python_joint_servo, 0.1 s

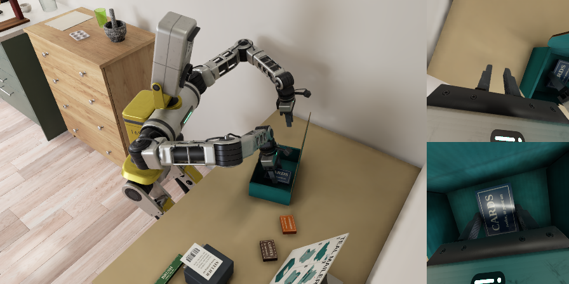R joints 106 0 -118 89 -94 63 -88, 469 51 32, 34 0 -94, -1 -100 0, 73. L joints 111 62 -109 107 -89 78 -135, 468 290 118, 22 0 -98, 0 -100 0, 26. Torso joints 306. Base. Camera 568 -917 1082, -27 69 -68, 94 33 -3
right.servo_j([1.842, -0.006, -2.054, 1.551, -1.645, 1.092, -1.536])
right.gripper.move(0.073)
left.servo_j([1.946, 1.075, -1.899, 1.869, -1.554, 1.361, -2.363])
left.gripper.move(0.026)
torso.move(0.306)
base.move(0.000, 0.000, 0.000)

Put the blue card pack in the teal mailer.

right.servo_j([1.821, -0.013, -2.069, 1.545, -1.667, 1.077, -1.523])
right.gripper.move(0.071)
